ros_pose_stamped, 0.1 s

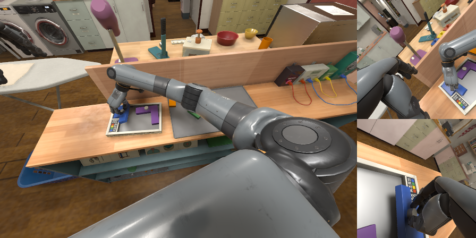R 625 87 71, 20 11 -97, -49 87 0, 14, tips 16 29 123, 25 60 125, 6 59 124, -14 43 56. L 552 222 423, 1 0 -100, -86 51 -1, 96, tips 17 13 122, 29 -106 123, 6 -107 125, -18 -107 121. Camera 115 -30 602, 50 -23 -83, -42 -91 0
right_pose: {position: {x: 0.6245, y: 0.0871, z: 0.0708}, orientation: {x: -0.249, y: 0.961, z: 0.028, w: 0.113}}
right_gripper: {position: 0.0138}
right_thumb: {thumb_x: 0.0156, thumb_y: 0.0289, thumb_z: 0.1233}
right_index: {index_x: 0.0246, index_y: 0.0596, index_z: 0.1252}
right_middle: {middle_x: 0.0056, middle_y: 0.0587, middle_z: 0.1239}
right_ring: {ring_x: -0.0136, ring_y: 0.0434, ring_z: 0.0561}
left_pose: {position: {x: 0.5524, y: 0.2222, z: 0.4235}, orientation: {x: -0.496, y: 0.868, z: -0.001, w: 0.004}}
left_gripper: {position: 0.0960}
left_thumb: {thumb_x: 0.0169, thumb_y: 0.0126, thumb_z: 0.1220}
left_index: {index_x: 0.0291, index_y: -0.1060, index_z: 0.1235}
left_middle: {middle_x: 0.0056, middle_y: -0.1069, middle_z: 0.1246}
left_ring: {ring_x: -0.0180, ring_y: -0.1070, ring_z: 0.1210}

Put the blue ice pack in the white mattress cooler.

right_pose: {position: {x: 0.6222, y: 0.0874, z: 0.0702}, orientation: {x: -0.237, y: 0.961, z: 0.025, w: 0.143}}
right_gripper: {position: 0.0002}
right_thumb: {thumb_x: 0.0211, thumb_y: 0.0629, thumb_z: 0.1092}
right_index: {index_x: 0.0227, index_y: 0.0377, index_z: 0.1154}
right_middle: {middle_x: 0.0056, middle_y: 0.0423, middle_z: 0.1142}
right_ring: {ring_x: -0.0135, ring_y: 0.0429, ring_z: 0.0564}
left_pose: {position: {x: 0.5519, y: 0.2226, z: 0.4235}, orientation: {x: -0.496, y: 0.868, z: -0.001, w: 0.004}}
